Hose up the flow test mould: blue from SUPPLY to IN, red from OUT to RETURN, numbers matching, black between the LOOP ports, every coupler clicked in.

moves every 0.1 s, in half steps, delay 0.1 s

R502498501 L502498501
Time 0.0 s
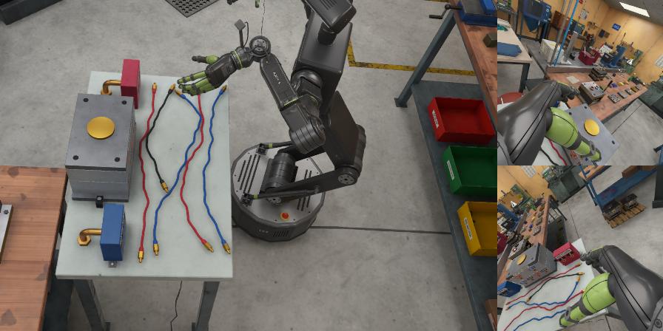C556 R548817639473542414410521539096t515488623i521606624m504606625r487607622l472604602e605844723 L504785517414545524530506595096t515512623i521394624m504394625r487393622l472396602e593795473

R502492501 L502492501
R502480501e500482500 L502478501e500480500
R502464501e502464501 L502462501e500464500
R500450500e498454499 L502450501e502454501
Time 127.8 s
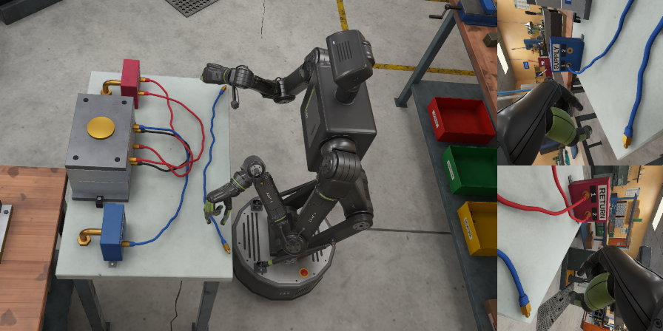C556 R527879598503572569400498506018t515524625i515570625m507543574r490540566l479539559e601890592 L536880439503572430600501505017t515476625i515430626m506457574r490459566l478461559e607890437

R539532514500532498500e530520451 L533532473498470498500e540524554
R536534512500528500500 L527526477498474500500e530516545
R528528511502522500500 L519518485500480500500e519508529
R518518507502516500500 L512512491500486500500
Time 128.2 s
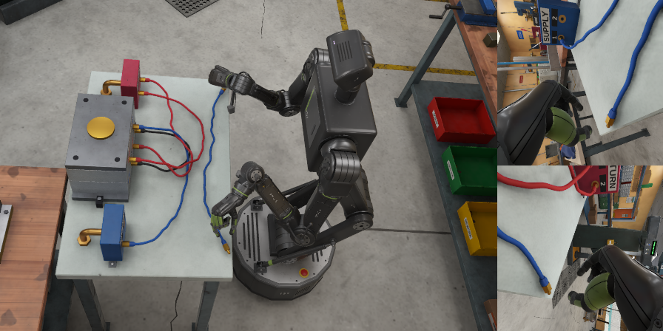C556 R536886601520572566404499529018t515524625i515570625m507543574r490540566l479539559e607893585 L543887433519571433596500526017t515476625i515430626m506457574r490459566l478461559e614893446

R510508502 L506506494
R504502500
hold
L502498500500500500500
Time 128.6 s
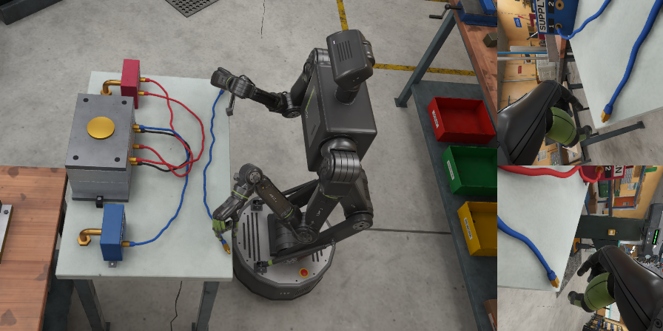C556 R537888602523572566406499534018t515524625i515570625m507543574r490540566l479539559e608893584 L544888432522571434595500531017t515476625i515430626m506457574r490459566l478461559e615893446

hold
hold
R500498500
R500500502
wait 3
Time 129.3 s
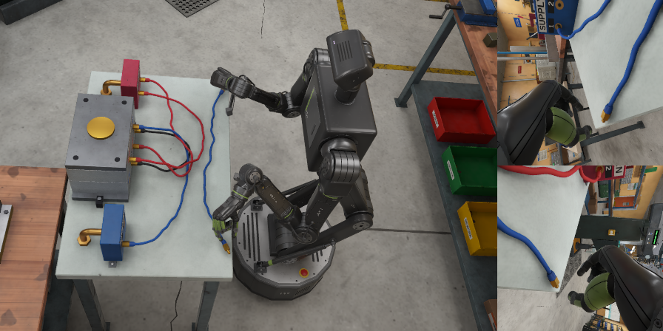C556 R537888602523572566406499534018t515524625i515570625m507543574r490540566l479539559e608893585 L544888432522571434595500531017t515476625i515430626m506457574r490459566l478461559e615893446

R504512502498504500500 L502512496500492500500
R504526506498510500500 L502528492500486500500
R504538508500510500500 L502538492500484500500
R504542506500508500500 L502542492500484500500
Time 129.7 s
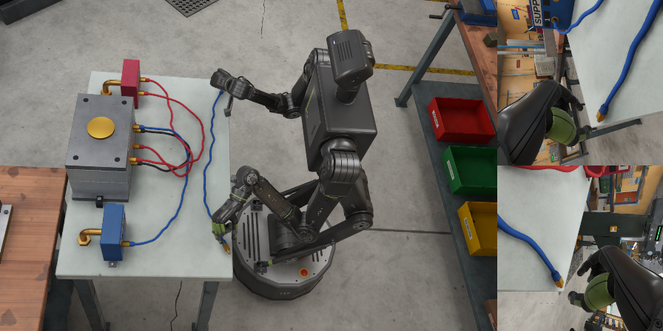C556 R538894603527572564408500539018t515524625i515570625m507543574r490540566l479539559e610893584 L544893431527572436592499539017t515476625i515430626m506457574r490459566l478461559e616894448

R504540504500506500500 L502540494500490500500
R504534502 L502534498500496500500
R502524500 L502524500
R502516500 L502516500
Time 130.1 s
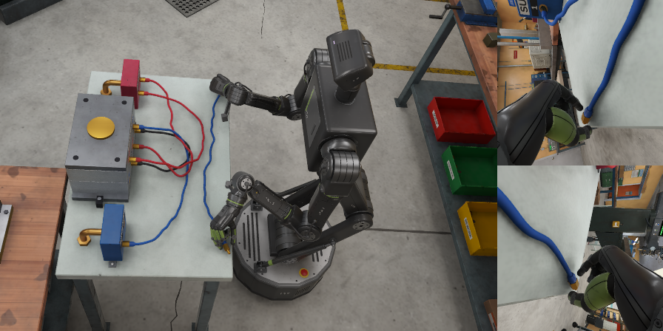C556 R538901604529572563409500541018t515524625i515570625m507543574r490540566l479539559e613894583 L544901431531571437590499543017t515476625i515430626m506457574r490459566l478461559e618894449

R502508500 L502508500
R502502500 L502502500
hold
Ri499499501
Rt500503500i500497501 Lt500498499i501503499
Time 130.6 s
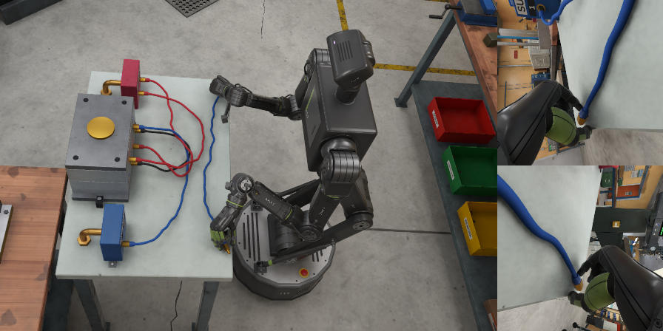C556 R538903604528572563409500541017t515524625i515570625m507543574r490540566l479539559e614894583 L544902431531571437590500543017t515476625i514430626m506457574r490459566l478461559e619894449

R500498500 L502498500t500493499i501507499m500500499
Rt500509498i501494498 Lt501487497i502513497m500500497r500500498l501499498
Rt502522493i503481494m500500498r500500498l500501498 Lt502478493i503522493m500500497r500500497
Rt503532488i504473489m500500497r500500497l501500497 L500498500t503470487i505529487m500500497l501499497
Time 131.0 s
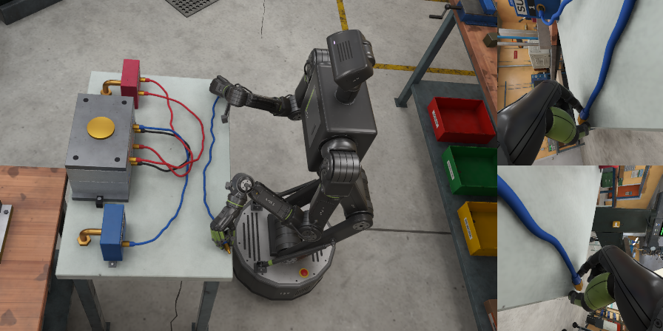C556 R538903604529572563409500541011t514526625i516562624m507543573r490540565l479539559e614894583 L544902431531572437590499543005t515467623i516438624m506457571r490459564l479460558e619894449

R498496500t504535486i504476489m500500497r500500497l501500497 Lt502480492i504520492m500500497r500500497
Rt502521493i503484494m500500497r500500497l501501498 Lt501488496i502512496m500500497l500500498
Rt501512496i501491497m500500497r500500497l500500498 Lt501486495i501514495m500500497r499500497l500500498
Rt504515495i500487495m500500497r500500497l500500498 Lt501487496i501512496m500500497r499500497l500500498
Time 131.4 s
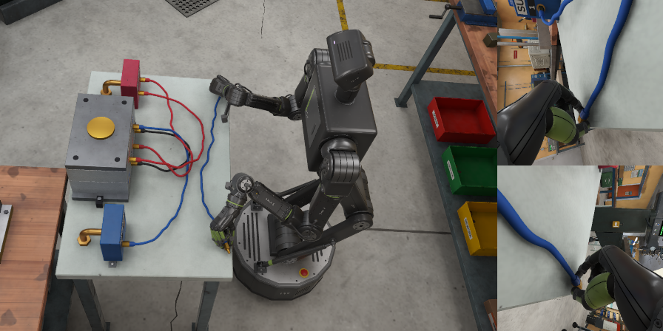C556 R538902604529572563409500541004t513533623i517561624m507544569r490540561l479540555e614894583 L544902431531572437590499543004t516467623i516439624m506457568r490459561l479460555e619894449

Rt505511497i501490497m500500497r500500497l500500498 Lt501487496m500500497l500499498
R502498500m500500497l500501498 Lm500500497r500499497l500499498
R502496496m500500497r500501497l500501498 L502494500t501485496i502513496l500499498
R503488478t503515496i501486496m500500497l500501498 L500478500
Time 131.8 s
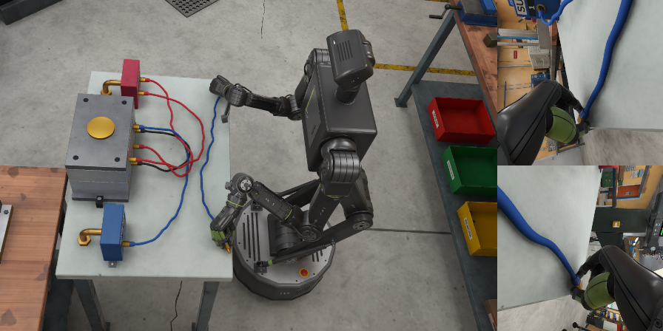C556 R538902603529572563409500541005t515532623i517561624m507544565r490540558l479541552e614894583 L544902431531572437590499543004t516467623i516439624m506456564r490459557l478459552e619894449

R502476456500496500500 L498458500500504500500i502514496m500499499r500499499l500499499
R497464436498484502500t501515496i501486495m500501498r499501499l500501499 L488454501500514500500
R493458424498474502500t501516495i502485494 L478458503500524500500t501485495i502516495m500499499r500499499
R490456419498468502500e485500485 L472466505500530502500
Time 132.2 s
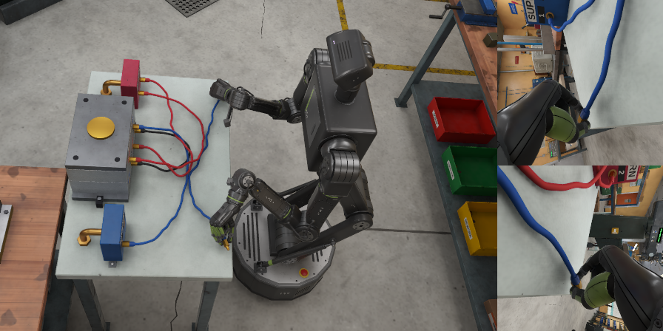C556 R537896591521573565405499531005t516533624i516561624m507544563r490542556l478542551e611894578 L541893431524572434594499534004t516467624i516439625m506455563r490458556l478458551e615894448

R489458421498464504500r500502499e482500489 L470474505500532502500
R487458423498464504500e483500485 L470478505500534500500
R487460423498464504500e481498479 L472478505500534500500
R485464421498464504500i502485495e479496479 L470480505500532502500
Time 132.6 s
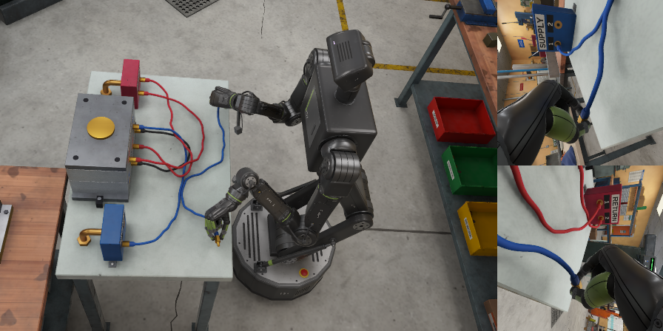C556 R533887574501574567400497505005t515533624i516561624m507545562r490543556l478542551e608894574 L534888432507571430600500510004t516467624i516439625m506455563r490458556l478458551e613892442

R484472419498464502500 L468484503500532500500
R480480417496464502500 L466486504502534500500
R478486415496466504500 L464490504502534500500
R476492415498466504500 L464492504500532502500
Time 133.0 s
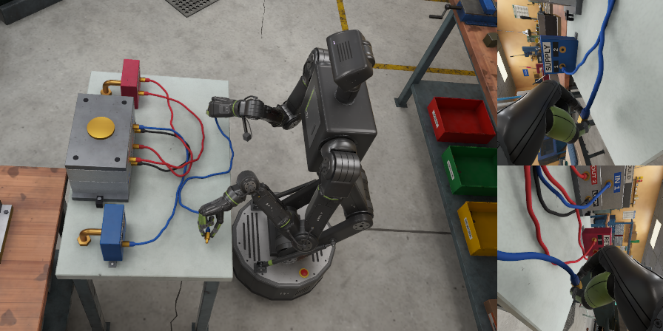C556 R528882555481575564403494478005t515533624i516561624m507545562r490543556l478542551e603894569 L525885433490572431599500485004t516467624i516439625m506455563r490458556l478458551e612890436

R474496415498464504500 L462494504500532502500t500482494i503518494r500499500
R474498415498464504500t502518494i503483493 L462496506500534500500t500484495i503516495
R474496413496464504500t503521492i504479491e472492491 L462496506500534500500t500482494i503517494
R474496415496464504500t503525490i505476489e449486512 L462496504502534502500t500478491i503521491
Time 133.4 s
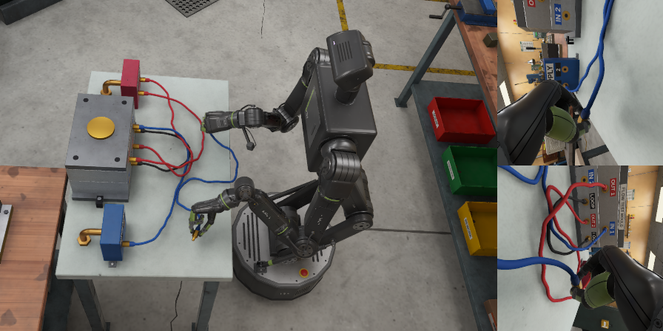C556 R521881535463575555412491453005t515533624i516560624m507545562r490543556l478542551e599892565 L516885434473571435592500461004t516467624i516439625m506455563r490457556l478458551e610887429

R472496417496464504500t504529488i505473487e431478531 L460496504502534502500t501474489i504525489
R472496419496464502500t505532486i506471485e424470533 L460496506500534500500t502471487i506528487
R472496419496464502500t506535483i507468482e427466525 L460494506500534500500t502475489i505524489l500500499
R472496419498464504500e437468513 L462494504500532500500t502472487i505527487
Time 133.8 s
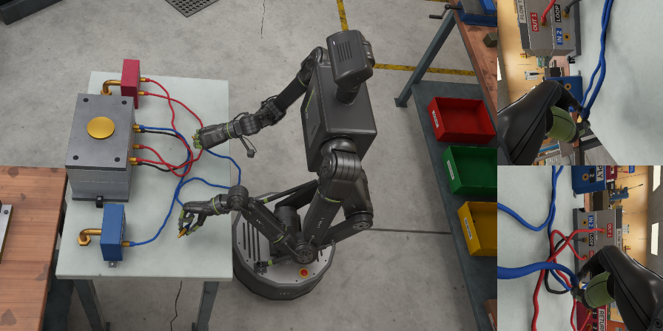C556 R514881516448575542428489431003t514533624i516559624m507545562r490543556l478542551e583886571 L506884435457571445579500439003t516466624i516440625m507455563r490457556l478458551e607882421

R472496419496464504500t506536482i507467482e454476496 L462496502500532502500t502468485i506531484
R472496417496464504500e465480484 L462496502500534502500t503466482i507534481
R472496417496464504500 L462496504502534500500
R472496419496464502500 L462494504502534500500
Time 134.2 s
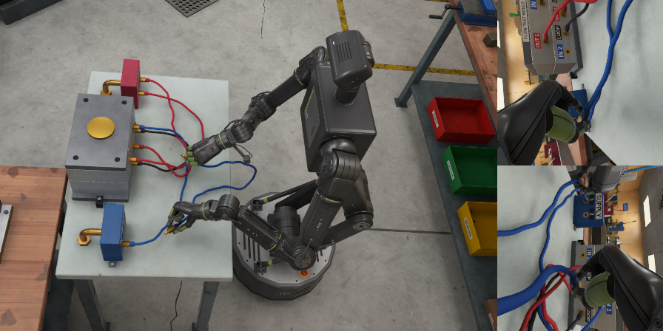C556 R507880496437573525449486415003t514534624i516559624m507544562r490543556l478542551e575881568 L497884436444571457562501421003t516465623i516440625m507455563r490457556l478458550e603876414

R470496419496462502500 L460494504500534500500t503466483
R468496418496462504500 L460496504500532500500
R461498424496464504500 L460496504500532500500
R444508449498466504500 L460498504500534500500
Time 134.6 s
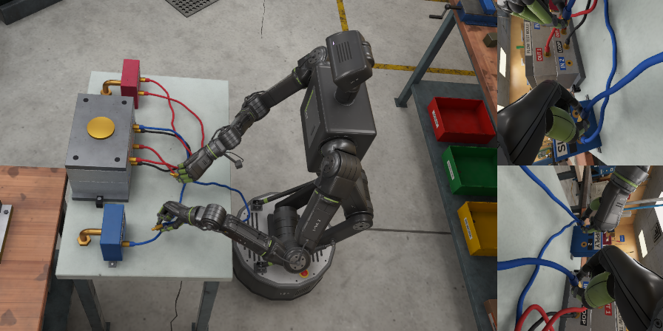C556 R500880477431572506475484405002t514534624i516558624m507544562r490543556l478542551e567875563 L487883437435571472540500409003t516465623i516440625m507455563r490457556l478458550e595869410

R427518479498466504500 L458498504500534502500
R413528510496472502500 L456504504500532500500
R409530532496478502500 L456510506500532500500t502469485i506531484
R418528538496482502500 L460514506500528500500t501476490i504524489m500499499r499500499
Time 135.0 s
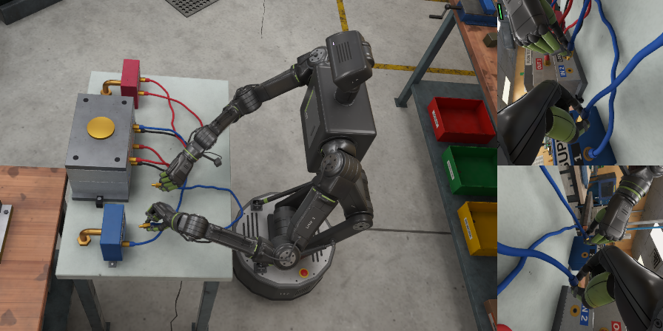C556 R483886475430571491496483402002t514534624i516558624m507544562r490543556l478542551e557865566 L477885438430571489517501401003t516465623i516440625m507455563r490457556l478458550e585864412

R430524535496486502500 L466514502500524500500t500484495i503516494r499499498
R449516528498490502500 L474510501500518500500t500485495i502515494r500500499
R467508519t506534484i506472486m500501500 L484506503500512502500
R485502511500498500500t505531486i505475488 L494502504t501483494m500500501
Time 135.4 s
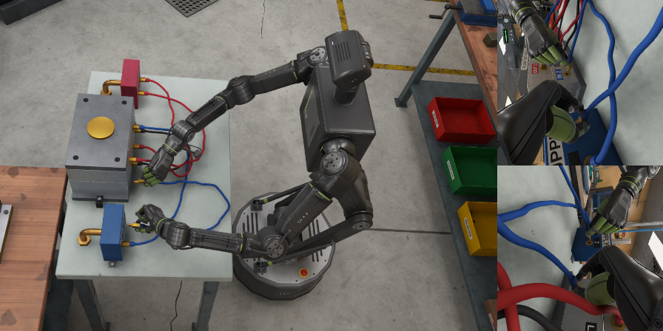C556 R470891480430570484503481402001t514535623i516557624m507545562r490543556l478542551e552858568 L470887439429570499503501400005t515467624i516440624m507454562r490457555l478458550e577862416

R500498504500498500500t504523491i504482492m500501499r500500499l500501499
R504498502t503512496i502491497
Rt503515494i501487494m499500500
Rt500497503i496505503m499498513r500497511l501496510
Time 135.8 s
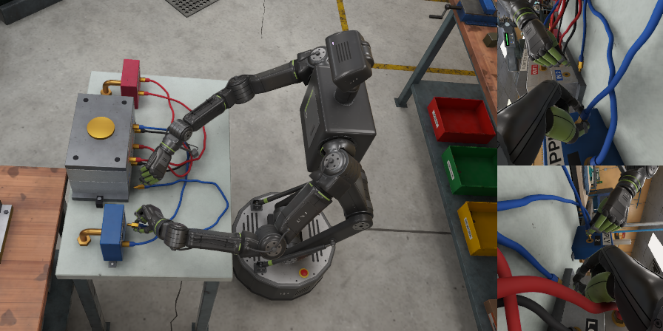C556 R470891481430570484504482402000t514543622i518552623m507546561r490543555l478543550e552858568 L469887439428570499502501400005t515467624i516440624m507454562r490457555l478458550e576861417

Rt501498503i498504503
Rt501500502i499502502
Rt501503501i500497501
Rt500505500i500495500 L500496502
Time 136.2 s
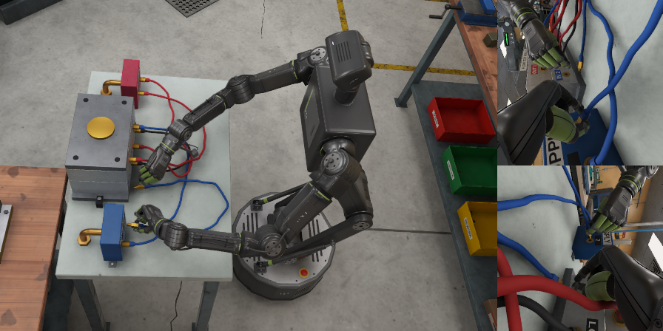C556 R470891481430570484504481402000t515542625i516556626m506544574r490540566l479539560e552858568 L469888439429570499502501400005t515467624i516440624m507454562r490457555l478458550e576862417

Rt500505500i501493499 L498498502
Rt500506499 L496498502
Rt502520492i504478491m500500498r500500498l500501498 L496496502
Rt504535483i507465481m500500497r500500497l501500497 L496496502
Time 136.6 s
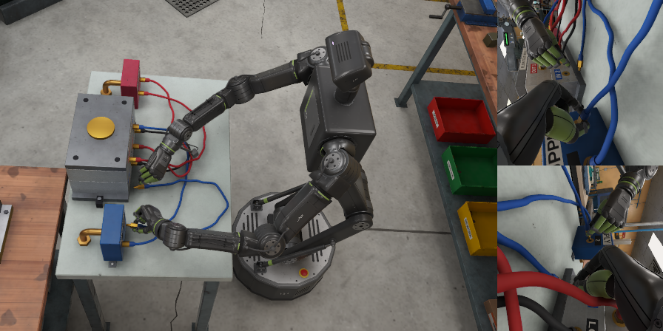C556 R470891481430570484504481402000t514544625i516553626m506544574r490540566l479539559e552858568 L468888438429570499502501400005t515467624i516440624m507454562r490457555l478458550e575861417

Rt506541477i509459474m500500497r500500497l501500497 L494496502
Rm500500497r500500497l501501497 L494496504
Rm500500497r500500497l501500497 L494496504
Rm500500497r500500497l500500498 L494496502t502483494i502514495
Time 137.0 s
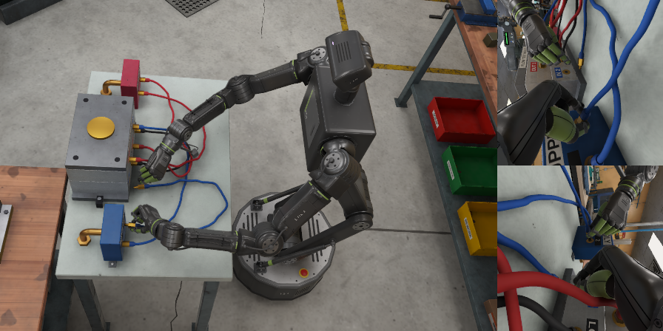C556 R470891481430570484504481402000t510546624i517551625m506544570r490540561l479540555e552858568 L466888439429570499502501400005t515467624i516440624m507454562r490457555l478458550e573860419

Rm500500497r500500497l500500498 L496496500
Rm501500497r500501497l500500498 Lt503481493i503517494r500500501
Rt512533481i506473481m501500497l500501498 Lt503477491i504521492l501500501
Ri505477483m500500497r500501498 Lt503473488i504524489
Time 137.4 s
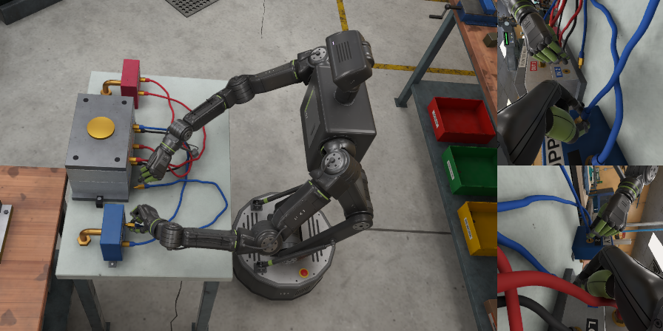C556 R470891481430570484504481402000t508553621i519538620m506546568r490541558l479540553e552858568 L466887438429570499502501400004t516466624i517440625m507454562r490457556l478458550e572860419

Rm500500497l500501499 Lt503470486i504528486
Rr499501499l500501499 L500498502t504466483i504531483
Rl500501499 Lt504465482i504533482
Rt511529483m500499498r500501499l500501499
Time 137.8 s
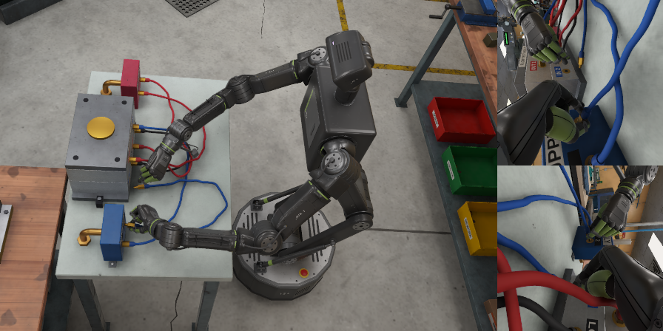C556 R470891481430570484504481402000t508554621i519538620m506548567r490542557l478541551e552858568 L466888439429570499502501400003t516466623i516440624m507454563r490457556l478458551e572860419

Rr500502499
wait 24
Ri505478484
hold
hold
hold
Ri505477483
hold
hold
hold
hold
hold
hold
hold
hold
hold
hold
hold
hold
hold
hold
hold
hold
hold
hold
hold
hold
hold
L502494502500496498500
L502492502500494496500
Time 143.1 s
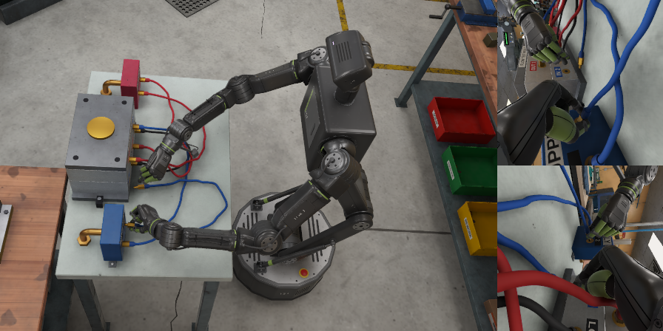C556 R470891481430570484504481402000t508555620i519537620m506548567r490543556l478542551e552858568 L466888439429570499502501400003t516465623i516440624m507454563r490457556l478458551e572860419

L496492502
L488494501500498502500t503469485i506530485r500500499
L484494499t503466482i506533482
L482494497500500506500
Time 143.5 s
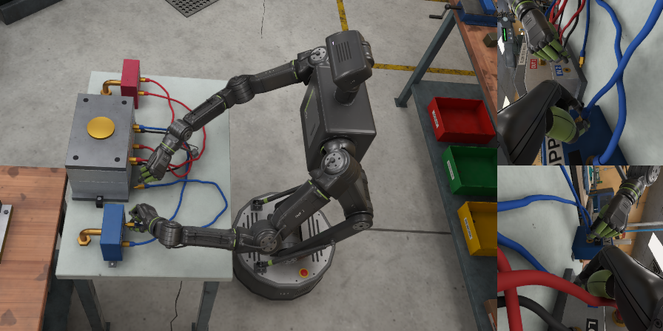C556 R470891481430570484504481402000t508555620i519537620m506548567r490543556l478542551e552858568 L465887439430571498505501400003t516465623i516440624m507454563r490457556l478458551e571859420

L480494497
L476494495498498506500t502466483i506533482
L472492495498498508500
L468492495
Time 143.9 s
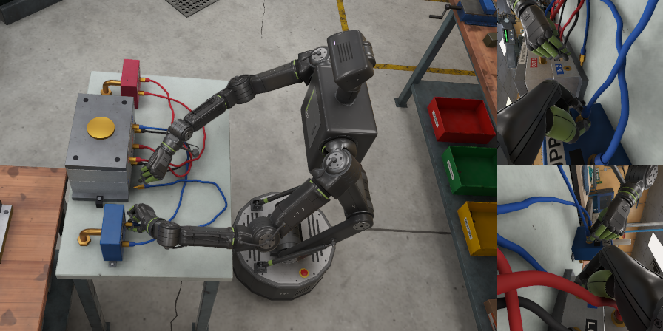C556 R470891481430570484504481402000t508555620i519537620m506548567r490543556l478542551e552858567 L463887439428569498504501400003t519465623i517440624m507454563r490457556l478458551e569858422

L474494495
L476494495500496506500
hold
L478494495
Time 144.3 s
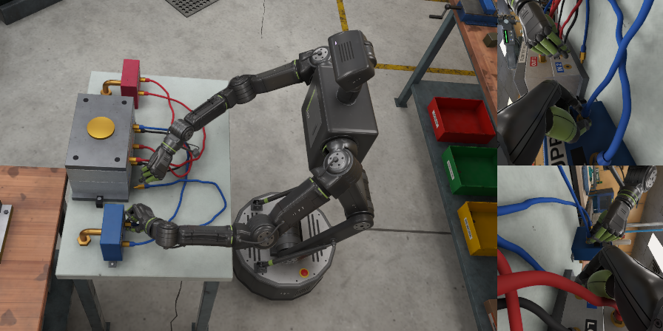C556 R471890481430570484504481402000t508555620i519537620m506548567r490543556l478542551e552858567 L462887438427569498504501400002t520465623i516440624m507454563r490457556l478458551e568857422

L490496498
L502498500
L502498500
hold
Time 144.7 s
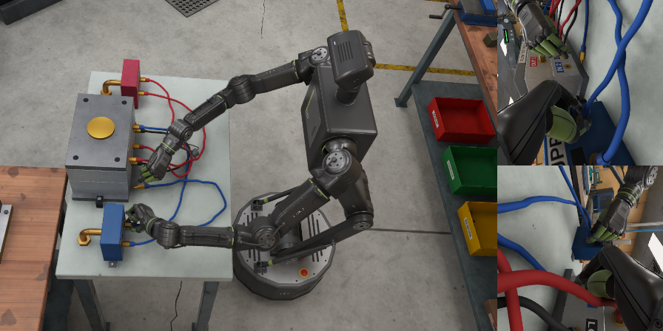C556 R470891481430570484504481402000t508555620i519537620m506548567r490543556l478542551e552858567 L462887439427568497504501400003t519465623i516440624m507454563r490457556l478458551e570859421

hold
Lt502466483
hold
L502496500
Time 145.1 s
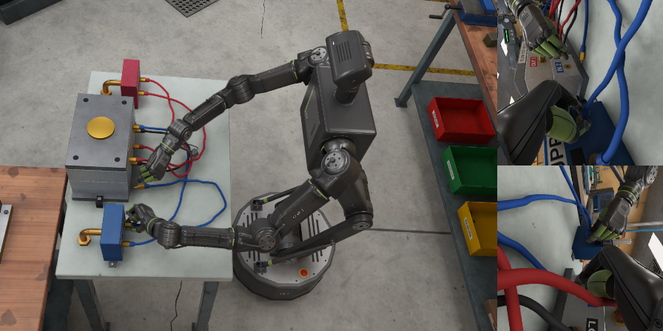C556 R470891481430570484504481402000t508555620i519537620m506548567r490543556l478542551e552858568 L462887439426568497505501400003t519465623i516440624m507454563r490457556l478458551e571859421

L506496500
L508496500
hold
L508496500
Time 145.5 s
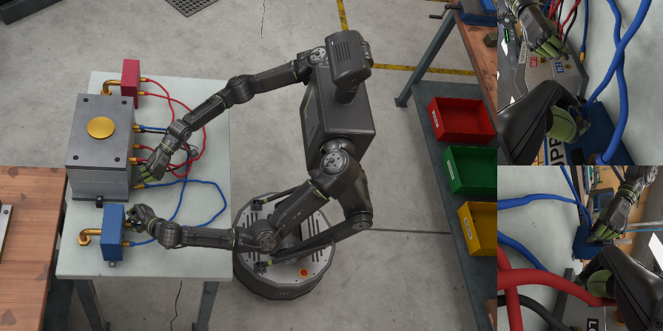C556 R469891481430570484504481402000t508555620i519537620m506548567r490543556l478542551e552858568 L463887438426567497505501400003t518465623i516440625m507454563r490457556l478458551e572860420

hold
R504496502
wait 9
Ri505478484
hold
hold
Ri505477483
hold
Lt504467483
hold
hold
hold
hold
hold
hold
hold
R524488491 L504496500t502480492i503520492
R545474480 L502496500t500498500i500502500
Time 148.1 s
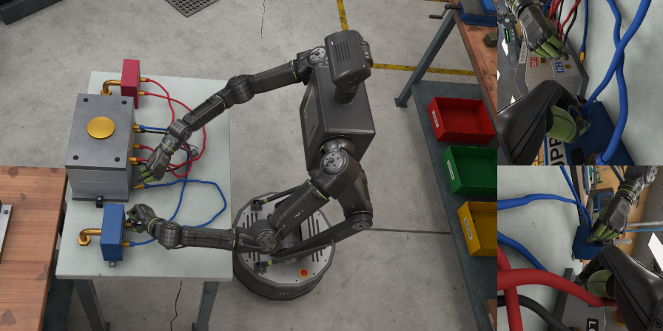C556 R470891481430570484504481402000t508555620i519537620m506548567r490543556l478542551e552858568 L463887438426567497505501400003t518465623i516439625m507454563r490457556l478458551e572860420

R565458477502500500500 L502496500t500502500i500498500
R575442481506500500500t511527484i505478484m500499499 L502494502t500504500i500497500
R574430493508500500500t510515492i502489492m500498500r500499502l500499501 L510486502t499509500i500494500m500500502r500501502l500501501
R570424509508500500500t507489501i498513503m500497504r500498505l501498505 L520474505t498509501i500493500m500501503r500502504l500502503
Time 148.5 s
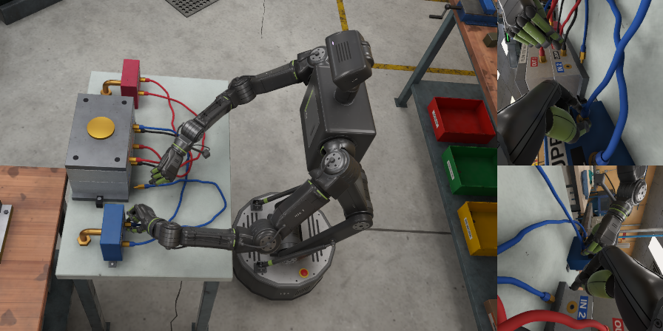C556 R484881476430570485505484401000t508555620i519538620m506548567r490543556l478542551e554861571 L463886438426567497505501400008t518468623i515435625m507454563r490457556l478458551e572860420

R565426535510500500500t506475503i497528506m501496507r500496507l500499505 L534464512t498506501i500495500m500502507r500503505l501502506
R558432557510500500500t504470504i497532506r500498507l501499507 L543456522500498500500t498503500i500499500m500500506r500501506l500500504
R549442574510500498500m500498503 L546462538500496500500m500500506l500500502
R540450584510500498500t504486502m500499501r500501503l501499503 L546470554500496500500m500500502r500500504l500500502
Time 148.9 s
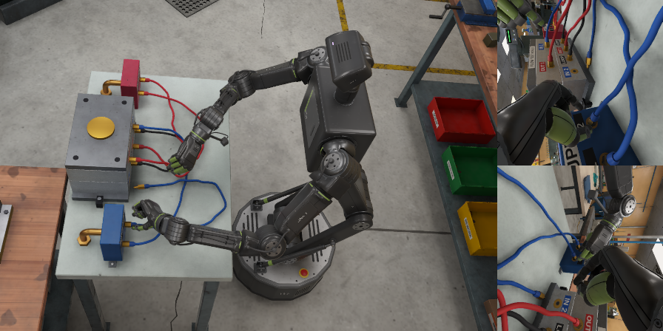C556 R497866484430570490505491401007t512531623i517564625m507544574r490540564l478540558e553859581 L470879441426567496506501400018t516476624i515430625m507456570r490460562l478460556e579862414

R536454590510500498500 L539482564500494498500t499500500m500500502
R532458593508500498500i499500500r500500501 L531492569502492498500m500500502
R526466597506500500500 L521502573502494498500r500500501l500500501
R520474601504500500500t501501500i499499500 L511510575500494498500
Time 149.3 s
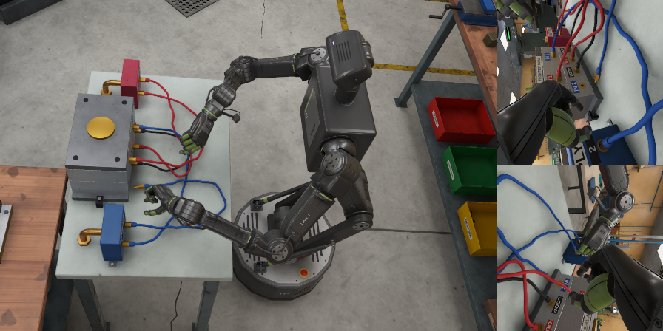C556 R504857504430571495504497400018t514523624i516570625m506543574r490540566l479539560e556854598 L478877455427568492511501401018t515476624i515430625m507456573r490460565l478460558e582866415

R515482607 L499518574500492498500m500501501
R509488609 L489524572500494498500l501501501
R507490606 L483526563498494498500
R507492604 L484524555500494500500
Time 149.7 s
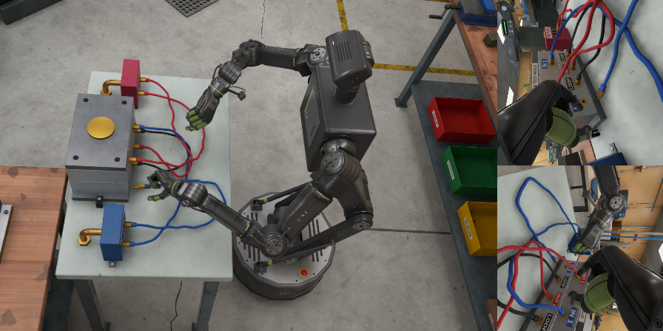C556 R507854527429571496504498400017t515524624i515570625m506543574r490540566l479539560e566850617 L477882470429570489516501401017t515476624i515430625m507457574r490460566l479461559e578869424

R507492604 L486522545500496500500
R508490602 L488518538500496500500
R506490590 L491512526
R507492576 L495506518
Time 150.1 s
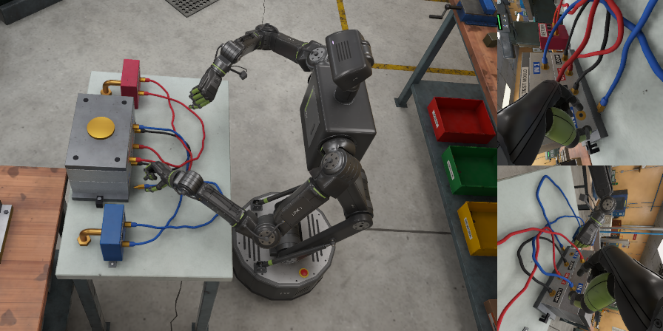C556 R508853549429571496505498400017t515524624i515570625m506543574r490540566l479539560e580843634 L473887479430570486520500402017t515476624i515430625m507457574r490460566l479461559e575871431

R506494556 L498502508
R502496536 L502500502500500500500
R501496516
R502498504
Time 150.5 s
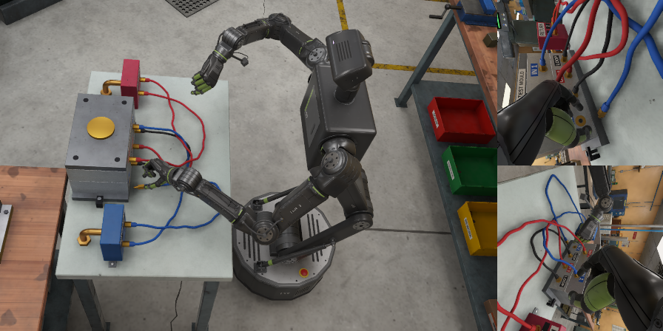C556 R508852560429571496504498400017t515524624i515570625m506543574r490540566l479539560e587839639 L473887481430570486520500402017t515476624i515430625m507457574r490460566l479461559e575871432

hold
L502498498
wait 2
R504496496
hold
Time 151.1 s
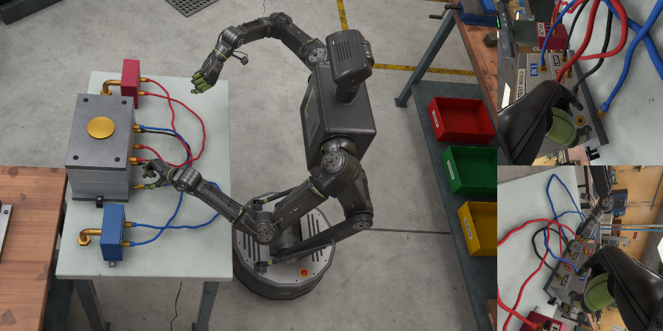C556 R509852561430571496504499400017t515524624i515570625m506543574r490540566l479539560e587839639 L473887481430570486520500402017t515476624i515430625m507457574r490460566l479461559e575871432

hold
hold
L496510502
L490524506
L488534507
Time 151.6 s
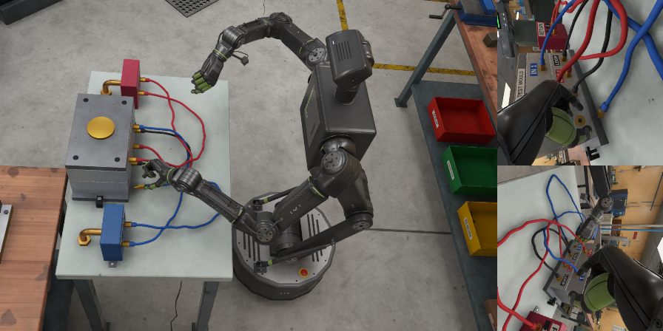C556 R509852560430571496504499400017t515524624i515570625m506543574r490540566l479539560e587839639 L472889481430570486520500402017t515476624i515430625m507457574r490460566l479461559e574871434

L490540506
R502498498 L494538504m499499501
L498532500500502500500
L502524498
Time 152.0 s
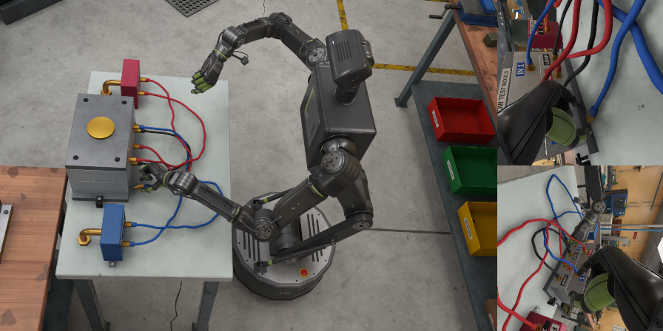C556 R509852560430571496504499400017t515524624i515570625m506543574r490540566l479539560e587839639 L469897483430570486520500402017t515476624i515430625m506456574r490460566l479461559e574873436

L504516498
L502508500
L502502498
L502502498
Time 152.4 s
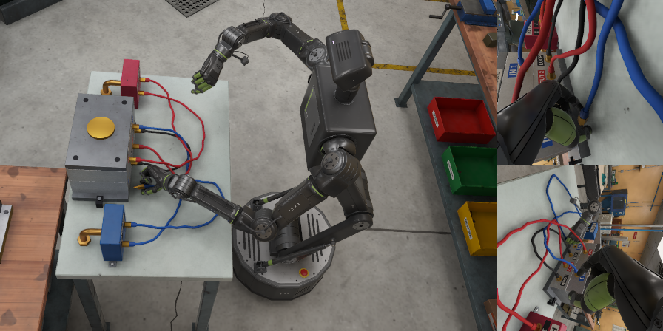C556 R509852560430571496504499400017t515524624i515570625m506543574r490540566l479539560e587839639 L469900483430570487519501402017t515476624i515431625m506456575r490460566l479461559e574873436

hold
Lt500497500i500503500
L502500498t501489498i501511498m500500498r500500499l500500499
Lt502477493i503523492m500500497r500500497l500500497
Lt504466486i506534485m500500497
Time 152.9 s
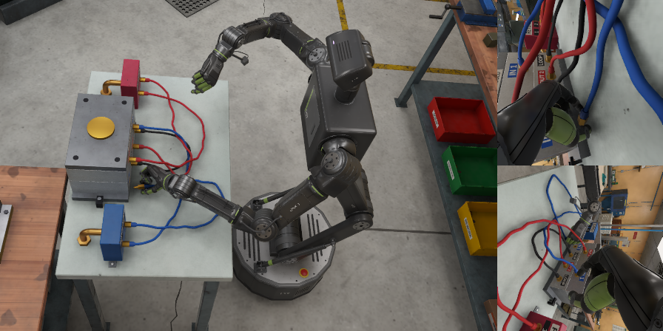C556 R509852560430571496504499400017t515524624i515570625m506543574r490540566l479539560e587839639 L469900483430570487519501402008t515469623i516437624m506456573r490460565l479461559e574873436

L502498498t503472488i505527487m500500497r500500497l501499497
Lt504471487i505527487m500500497r500500497
Lt504469485i505528486m500500497r500500497l501499498
Lt504467484i505530485m500500497r500500497l500500498
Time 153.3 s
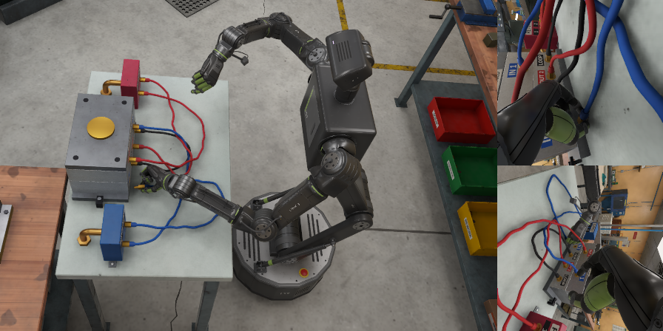C556 R509852560430571496504499400017t515524624i515570625m506543574r490540566l479539560e587839639 L469900483430570486519500402003t515466623i517440623m506456569r490460561l479460555e574873436

Lm500500497r500500497l500500498
L502496498
L502482496502504500500m500500497r499499498l500499498
L502464494506510500500t504470486i505528486
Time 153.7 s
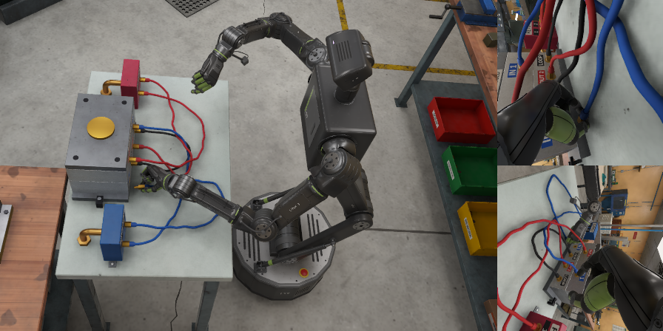C556 R509852560430571496504499400017t515524624i515570625m506543574r490540566l479539560e587839639 L469900483430571487519500402003t515466623i516440624m506456566r491460558l479460553e574873436

L502454494510516502500t503477491i503521491m500500497r500499498l500499498
L504454494510520502500t502485495i502513496m500500497r500499498
L500466496508518500500t501486496i502512497m500499498l500499499
L494476496508512500500t500485496i502515496r500498499
